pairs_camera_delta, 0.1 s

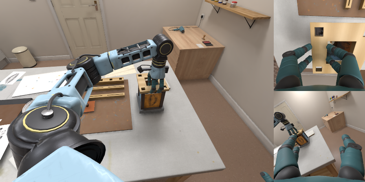R 382 222 310, 2 -58 81, 90 37 24, 112, tips 19 -66 131, 19 66 131, -19 66 131, -19 -66 131. L 86 -18 634, -5 72 69, -13 -69 71, 33, tips 19 24 130, 19 -25 130, -19 -25 130, -19 24 130. Base. Head 45 45. Camera 622, 0 -71 -70

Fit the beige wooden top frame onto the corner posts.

R: position x=+0 y=+0 z=+0 rotation rx=+0.1 ry=+0.0 rz=+0.0 | L: position x=-1 y=+4 z=+4 rotation rx=+0.4 ry=+0.0 rz=+0.0 grip=-15 thumb thumb_x=+0 thumb_y=-21 thumb_z=-8 index index_x=+0 index_y=+35 index_z=-16 middle middle_x=+0 middle_y=+34 middle_z=-16 ring ring_x=+0 ring_y=-33 ring_z=-15 | base forward=+0 left=+0 turn_left=+0.0 | head pan=-0.1 tilt=+0.0
